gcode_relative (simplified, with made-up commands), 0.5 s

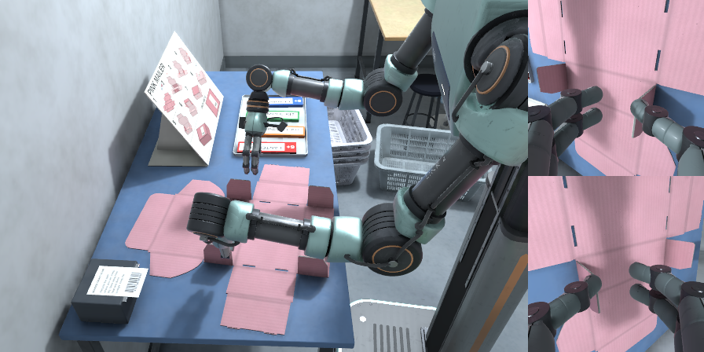R 514 -117 121, 1 57 -82, 1 82 57, 26, tips 0 -22 146, 12 20 147, -12 21 147. L 515 123 121, 0 -57 -82, 0 82 -57, 26, tips 0 23 145, 12 -21 147, -12 -21 147. Base. Camera 312 783 877, 14 -75 -65, -99 -17 -2

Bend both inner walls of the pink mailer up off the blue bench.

T1 G91 G1 X-46.0 Y-96.3 Z-27.8 A-11.2 B0.2 C-0.1 S25.5
T2 G91 G1 X-45.2 Y97.6 Z-26.8 A11.2 B0.2 C-0.1 S25.6
